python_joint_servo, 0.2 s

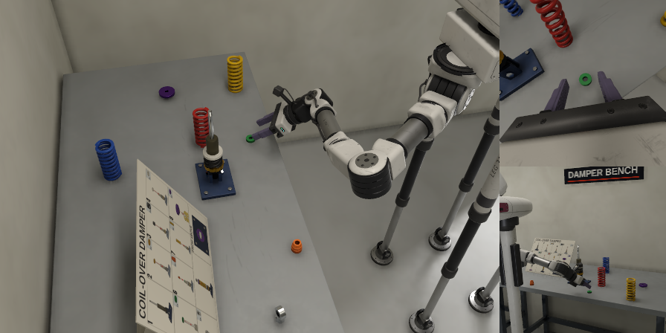R joints -35 86 108 133 157 67 -85, 673 -262 834, 67 -40 -62, -51 -86 0, 55. Torso joints 600. Base. Camera 1057 861 1937, -20 -65 -73, -95 30 0
arm.servo_j([-0.616, 1.510, 1.884, 2.329, 2.746, 1.176, -1.488])
arm.gripper.move(0.055)
torso.move(0.600)
base.move(0.000, 0.000, 0.000)

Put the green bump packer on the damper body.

arm.servo_j([-0.588, 1.474, 1.916, 2.263, 2.787, 1.145, -1.486])
arm.gripper.move(0.052)
